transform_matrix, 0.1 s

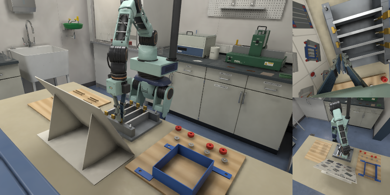R 559 281 83, 0 0 -100, -100 0 0, 7. Base. Camera 1093 862 521, -71 -58 -40, -64 77 3
matrix: 0.000 -1.000 -0.004 0.559 -1.000 0.000 0.001 0.281 -0.001 0.004 -1.000 0.083; gripper: 0.007
base: 0.000 0.000 0.000

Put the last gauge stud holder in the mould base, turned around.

matrix: 0.000 -1.000 -0.004 0.559 -1.000 0.000 0.001 0.281 -0.001 0.004 -1.000 0.079; gripper: 0.000
